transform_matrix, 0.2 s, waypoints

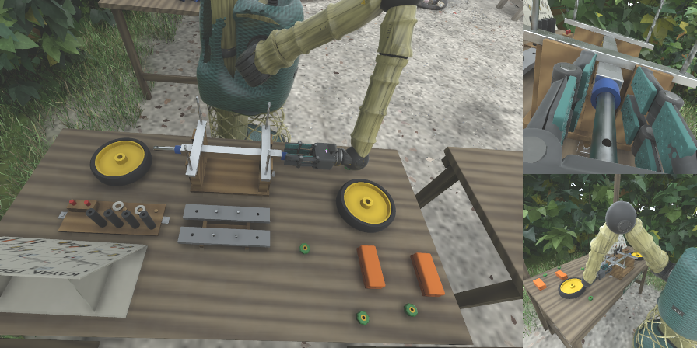R 324 -528 125, -94 -34 0, -34 94 -1, 38. Base. Camera 376 -1086 768, -14 56 -82, 93 35 8
matrix: 0.000 -0.336 -0.942 0.324 0.006 0.942 -0.336 -0.528 1.000 -0.005 0.002 0.125; gripper: 0.038
base: 0.000 0.000 0.000

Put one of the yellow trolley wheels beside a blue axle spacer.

matrix: -0.036 -0.332 -0.943 0.335 0.008 0.943 -0.332 -0.527 0.999 -0.019 -0.032 0.146
